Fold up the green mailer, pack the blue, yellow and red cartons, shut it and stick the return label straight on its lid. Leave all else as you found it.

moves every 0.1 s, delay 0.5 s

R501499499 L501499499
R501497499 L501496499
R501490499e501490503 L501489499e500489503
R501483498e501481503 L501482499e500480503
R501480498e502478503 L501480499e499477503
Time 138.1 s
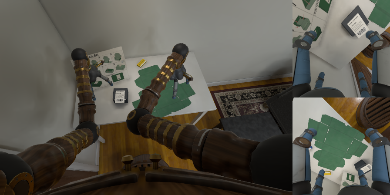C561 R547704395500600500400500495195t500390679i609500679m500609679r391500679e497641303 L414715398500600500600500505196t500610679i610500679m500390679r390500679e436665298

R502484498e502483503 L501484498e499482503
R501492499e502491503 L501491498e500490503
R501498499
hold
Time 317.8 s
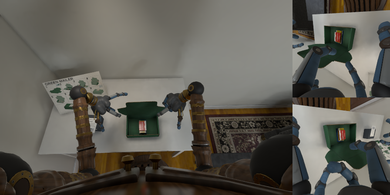C561 R532721352448585494440469574102t500353656i548500679m500475613r452500679e567677253 L453721348552585498447531421196t500638663i535500679m500362662r465500679e441677250

hold
hold
hold
hold
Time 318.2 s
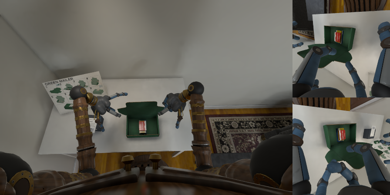C561 R532721352448585494440469574094t500361663i535500679m500475613r465500679e567677253 L453721348552585498447531421196t500637664i535500679m500362662r465500679e441677250

hold
hold
R500499497
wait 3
R499505519 L511506520
R498513537 L521514539
R498524534 L518523535500501500500
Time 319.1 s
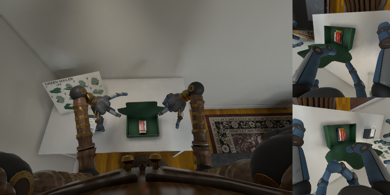C561 R532721351448585494440469574094t500361663i535500679m500475613r465500679e568677252 L453721348552585498447531421196t500637664i535500679m500362662r465500679e441677250

R499531518500502500500 L509530519501499500500
R500527503501508500500 L504527504502492500500
R499518495503516501500 L503519495503484499500
R498509492504522501500 L503509492504478499500
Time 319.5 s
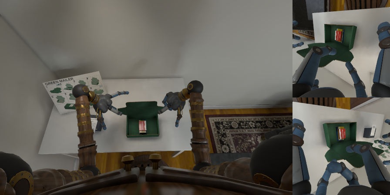C561 R531724360448585494440469574094t500361663i535500679m500475613r465500679e565677262 L457724357552585498447530421196t500637664i535500679m500362662r465500679e440677258

R498502492504526502500e518499458 L503502493504474499500
R497499493504529502500 L504500494504472499500
R497500492503529501500 L504501493503471499500
R497500491502529501500 L503500491502471499500
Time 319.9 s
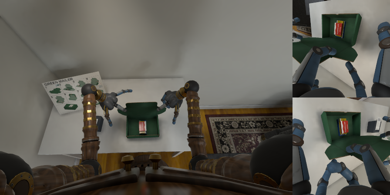C561 R531735363447585500449468580094t500361663i535500679m500475613r465500679e565677257 L460735360553585504456532416196t500637664i535500679m500362662r465500679e441677253

R496499489501529501500r501498500 L503500490501472500500i499499500
R495499488500528501500r501497500 L505500489500472500500i499497500r501502500
R493499487499528501500i499503500r502494499 L507499489499472499500i499495500r502505500
R490498487498527503500i500505500r503493499 L510499489499473497500i499493500r503507499e517491472
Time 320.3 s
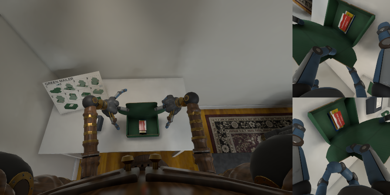C561 R529736363451583525486464592094t500361663i535500679m500475613r465501679e572675241 L462736360547583528493536407196t500637664i535501679m500362662r465500679e443676237

R487497487499523506500i501506500r503491499 L513498488500476495500i501492501r504510499
R485498485502511508500i503506501r504492498 L516498487502489493500i504492501r504510498
R482498484504499509500i504504501r504495498 L518498486505501491500
R480497486506493510500i501496500r501505500 L520498488506507490500
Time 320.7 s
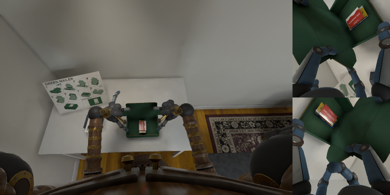C561 R528736359465583543525465590094t500361663i534498679m500475613r465502679e574673227 L463736357532583545532535412196t500637664i533502678m500362662r464498679e448673222

R482496490506493510500r500511500 L518497491506508491500i501507500r500493500
R497488493504495506500i499496500r501514500 L503489495504505494500r500487500
R513479496r504510498 L487480495i499506500r501484499
R520475497r507501498 L480476495r504487498
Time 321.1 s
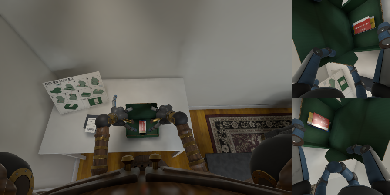C561 R522736354464579550544467584094t500361663i535505679m500475613r465495679e574670219 L469735352531579553551533420196t500637664i534494679m500362662r465505679e452670212

R520478497r508491497 L480478495r505496498
R513487497r507484498 L487486497r504507499
R504495499r500490500 Lr500511500
Rr496498502 Lr498509501
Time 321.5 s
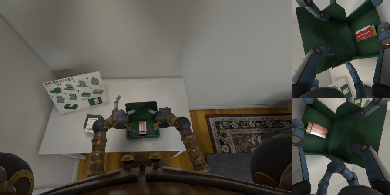C561 R520730351454573551541466585094t500361663i535500679m500475613r463510679e578668215 L472730350542573554548533418196t500637664i535500679m500362662r464494679e451669208

Rr495503502
Rr496503501 Lr498502501
hold
L499499498
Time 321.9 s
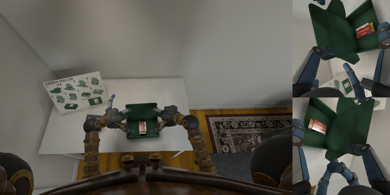C561 R526724351454572551541466585094t500361663i535500679m500475613r471497677e579667213 L466724349542573554548533418196t500637664i535500679m500362662r468495678e450668208

hold
hold
hold
Lt500479512i507500500r492500500
Lt500470514
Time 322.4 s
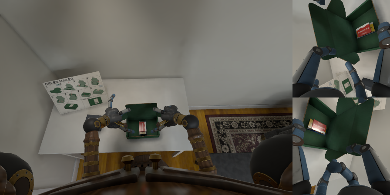C561 R526724351454572551541466585094t500361663i535500679m500475613r466500679e579667213 L466724349542573554548533418196t500637664i535500679m500362662r465500679e450668208

L500499499t500460517
Lt500459511
Lt500459506
Lt500459501
Lt500467497
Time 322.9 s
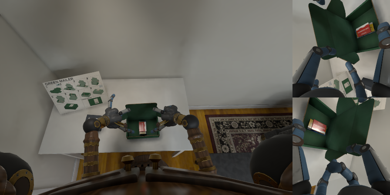C561 R526724351454572551541466585094t500361663i535500679m500475613r465500679e579667213 L466724348542573554548533418196t500626671i538500679m500362662r462500679e450668208

Lt500475494
hold
hold
R520495495495493491500 L506481500498502505500t500498499
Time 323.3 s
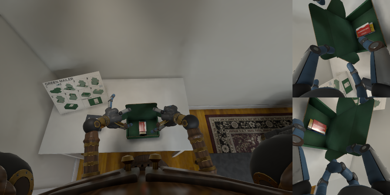C561 R526724351454572551541466585094t500361663i535500679m500475613r465500679e579667213 L466724348542573554548533418193t500574685i542500679m500362662r458500679e450668208

R539491491491486482500 L514464500494505511500
R544490491490484479500 L523462501490507515500
R541492492490485480500 L530469502488509518500
R533493494492488484500 L537481502487510521500
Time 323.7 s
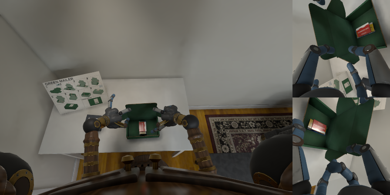C561 R526724351454572551541466585094t500361663i535500679m500475613r465500679e579667213 L466724348542573554548533418162t500543679i542500679m500362662r458500679e450668208

R525494495493491487500 L541492502485510523500
R520496495494493489500 L541497502485510522500
R518496495495493490500 L539498501486510521500
R512497496497495493500 L527498499491507515500
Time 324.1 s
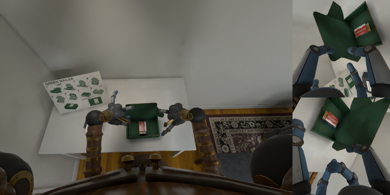C561 R541722347465587534516469594094t500361663i535500679m500475613r465500679e581670222 L473711349533584543535531412161t500542679i542500679m500362662r457500679e447672219

L511498499496503506500
R500498497
Re503501503
hold
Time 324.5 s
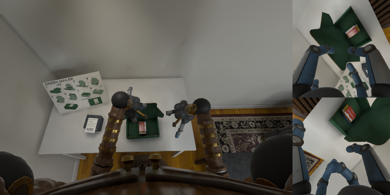C561 R552720344478595522498477597094t500361663i535500679m500475613r465500679e581672227 L489709348507597521513520403161t500542679i542500679m500362662r457500679e446677247

hold
hold
hold
hold
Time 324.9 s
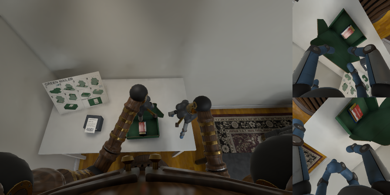C561 R555719343481596519494479598094t500361663i535500679m500475613r465500679e582672228 L493708348498599515507515401161t500542679i542500679m500362662r457500679e446677253

R499500499
hold
hold
hold
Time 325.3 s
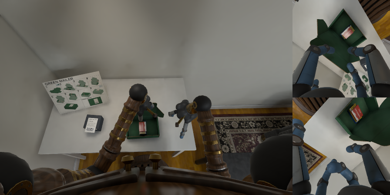C561 R555719343481596519494479598094t500361663i535500679m500475613r465500679e582672228 L493708348499599515507515401161t500542679i542500679m500362662r457500679e446677253

Rt500514510m500502512
Rt500530516m500507518
R499499499m500508518
Rm499510518
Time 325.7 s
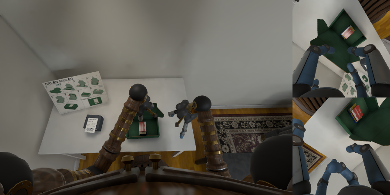C561 R555719343481596519494479598094t500361663i535500679m500475613r465500679e582672228 L493708348499599515507515401161t500542679i542500679m500362662r457500679e446677253

Rt500505501m499511517
Rm500512517
Rm500514516
Rm500515515
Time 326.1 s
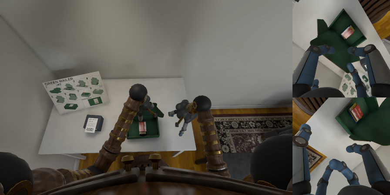C561 R555719343481596519494479598073t500387677i535500679m501479629r465500679e582672228 L493708348499599515507515401161t500542679i542500679m500362662r457500679e446677253

Rm500516515
Rm500517514
Rm500518512
Rm500519511
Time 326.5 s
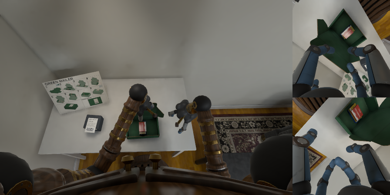C561 R555719343481596519494479598081t500392679i535500679m500493649r465500679e582672228 L493708348499599515507515401161t500542679i542500679m500362662r457500679e446677253

Rm500519510
Rm500519508
Rm500517505
R499499498m500516503
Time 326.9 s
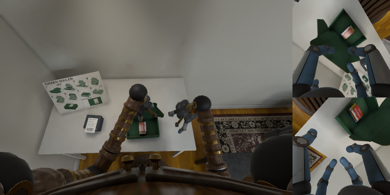C561 R555719343481596519494479598101t500392679i535500679m500513666r465500679e582672228 L493708348499599515507515401161t500542679i542500679m500362662r457500679e446677253

Rm500516502
Rm500513501
hold
hold
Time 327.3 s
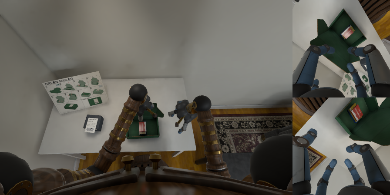C561 R555719343481596519494479598124t500392679i535500679m500535677r465500679e582672228 L493708348499599515507515401161t500542679i542500679m500362662r457500679e446677253

L499518501
L499537504
L498544506
L498543506
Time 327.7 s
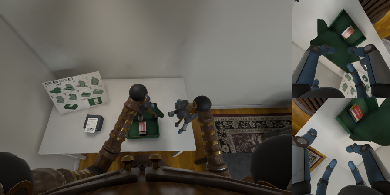C561 R555719343481596519494479598140t500392679i535500679m500551679r465500679e582672228 L493708348499599515507515401161t500542679i542500679m500362662r457500679e446677253

L499539504
R499499499 L499534503
R499499499 L499527503502500500500
L499520503504500500500
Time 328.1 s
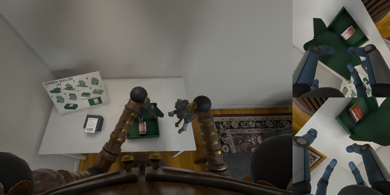C561 R555719343481596519494479598141t500392679i535500679m500552679r465500679e582672228 L493721351499599515507515401161t500542679i542500679m500362662r457500679e446677251

L498512505511500500500
L498507507519500501500
L499506505522501501500e500497460
L499506501520501501500m500498499e501496462
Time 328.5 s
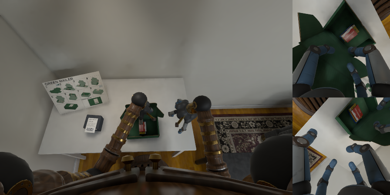C561 R554719343481596519494479598141t500392679i535500679m500552679r465500679e582672228 L493735352498599515507515401161t500542679i542500679m500362662r457500679e446677250

R497498501500498500500 L499507495513500501500i501499500m499497498
R494496504501495500500 L500509491i501497500m499496498r500497500
R490494508502491500500 L500510492503500500500i502495500m499497498r500496501
R487492510502488501500 L499509493i503494500m500499499r500495501
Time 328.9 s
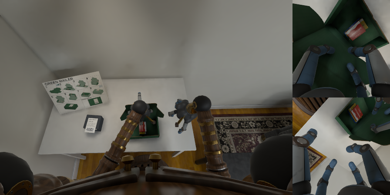C561 R554719343481596519494479598141t500392679i535500679m500552679r465500679e582672228 L493740357498593537506537407161t500542679i542501679m500362662r458501679e446676238

R486491511502486501500 L499509492i503494501r500495501
R485491511502486501500 L499511492i503496501
R481491511503485501500 L499515491
R477491511503485501500 L499520491501500500500i498505500m500501500r500504499
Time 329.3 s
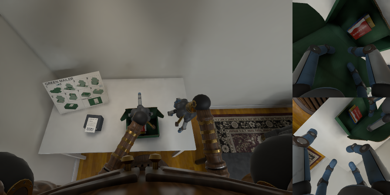C561 R552718346480596520486477596141t500392679i535500679m500552679r465500679e581672232 L493743355497588548505548412165t500542679i542501678m499358659r458501679e445675231

R475494510502488501500 L498522494503500501500
R474498507501491500500 L498520498506499501500
R473504503501495500500 L498519501510499501500m500498499
R474510498 L498518504513500501500
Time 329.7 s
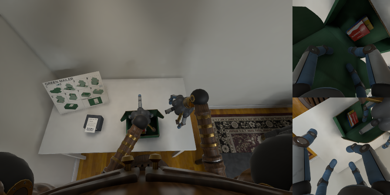C561 R545714351474595518466474590141t500392679i535500679m500552679r465500679e579674239 L494745352497587549505549413163t500542679i544495679m499359660r458496680e445674227

R479514496 L498515507517500501500
R485518497 L498512510520500501500
R490521499 L499509508516501500500
R495523499 L500505504508501500500
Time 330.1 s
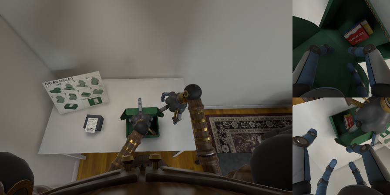C561 R534713353471594516454472584141t500392679i535500679m500552679r465500679e576675244 L493753351496582557505558418161t500542679i542500679m499362662r458500679e445674222

R498522499501500500500
R500520498503501500500 Li501499500
R500518496506502499500 L499498497i501498500r500500501
R500516495510503497500 L499494492i502497500
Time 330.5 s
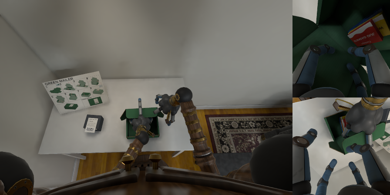C561 R527721353471594516454472584141t500392679i535500679m500552679r465500679e576675244 L493757356495565576504576435163t500542679i542501679m499360660r458500679e446673220

R499512495510502496500i500497500e517494482 L500484483498500499500i501499500
Ri499495500 L502474472495500499500
Ri500494501 L502465466491499500500i499501500r500500499
Ri500495501 L501459466486499500500i499501500
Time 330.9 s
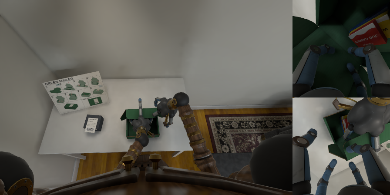C561 R527730353471594520455468583141t500392679i535501679m500552679r465500679e578674240 L493757356495564577503577437163t500542679i542500679m499360660r458500679e446673219

Ri500497501 L502457466483500499500
Ri501501501 L503456466482500499500
Ri501504501 L502467474486500499500
Ri501507500 L501486488
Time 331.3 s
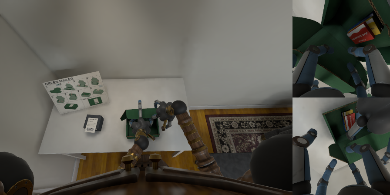C561 R526733352475592528455463581141t500392679i535498679m500552679r465500679e582673236 L493747345495569572504572431163t500542679i543499679m499360660r458500679e444669210

Ri502508500
Ri502508500m500498500 L499500500
Ri502506500m501495499
Ri502502500m501493499
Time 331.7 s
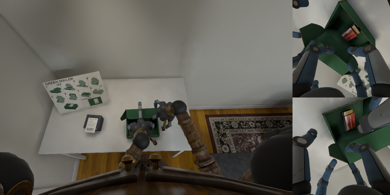C561 R527733352475592528455463581141t500392679i534498679m500553679r465500679e583673236 L495730331497584554505554416163t500542679i542500679m499360660r458500679e443667204

Ri501497500m502490498 Lt500520500i492500500m501501501r507500500
Ri500493500m502489498 Lt500535503m501514510
Lt500537502m500521513
Lt500529500m500522513r503500500
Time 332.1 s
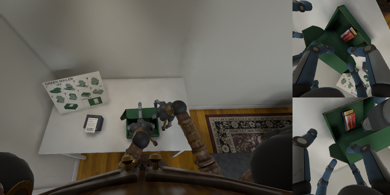C561 R527733352475593528455463581144t500392679i535504679m499555679r465500679e583673236 L495730330497585553505553415163t500542679i542500679m499360660r458500679e443667204

Lt500522499m500523511
Lt500517499m500523509
Lt500514499m500524508
Lt500513498m500524506
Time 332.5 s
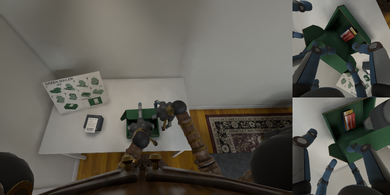C561 R526733352475592528455463581136t500392679i537499679m501547678r465500679e583673236 L495730330497585553505553415184t500574682i535500679m500370668r464500679e443667204

Lt500510498m500524504
Lm500524503
Lm500522501
Lm500517499
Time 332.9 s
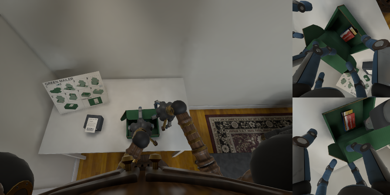C561 R526733352475592528455463581135t500392679i537498679m502546678r465500679e583673236 L495730330497585553505553415182t500596681i534500679m500395679r465500679e443667204

Lm500512498
L497498502499501499500m500509497
L484493510494508497500m500509497
Ri496503500m498509501 L472487518490515494500m500508497
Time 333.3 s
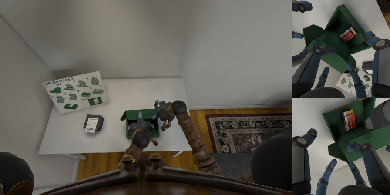C561 R526733352475592528455463581135t500392679i537498679m502546678r465500679e583673236 L495730330497585553505553415162t500608679i534500679m500427685r465500679e443667204

Ri494505500m496515502 L466483524488519492500m500507497
Ri492506500m496519502 L464483525487520491500
Ri492503499m499507500 L463483527486520491500
Ri495499499m501496499 L462484528485521491500
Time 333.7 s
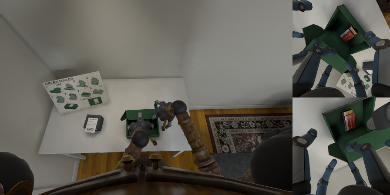C561 R526733352475592528455463581134t500392679i537498679m501546678r465500679e582673236 L492729332501587549502549413148t500608679i534500679m500441682r465500679e442668206

Ri499493499m502491499 L464495525488518493500
Ri504488499m502492500 L468513520494510496500
Ri507486499m503489499 L477519512497503498500
Ri510489500m502492499 L490509503
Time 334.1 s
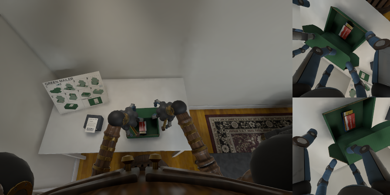C561 R527733352475592528455463581151t500392679i532505679m498562680r465500679e583673236 L478722342523593529481534408141t500608679i534500679m500448679r465500679e441673221

Ri510497502m500498500 L498501499
Ri508507503m499502500
Ri504516504m498506500
Ri496516503m497507500
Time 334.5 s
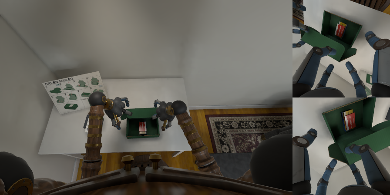C561 R527733352475593528455463581141t500392679i533495677m500552679r465500679e583673235 L465725350535593513467525409141t500608679i534500679m500448679r465500679e442676237

Ri490516501
Ri487513498m500500499 Le496500500
Ri483506495m503493499
Ri486495494m506487498 Le493500500
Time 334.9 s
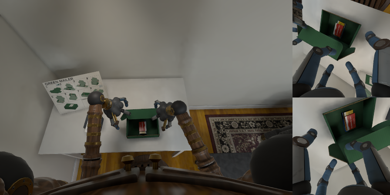C561 R527733352475593528455463581141t500392679i542496680m500553679r465500679e583673236 L464725350534593513467525409141t500608679i534500679m500448679r465500679e441676239

Ri494484496m509482498
Le494500500
hold
Le493500501
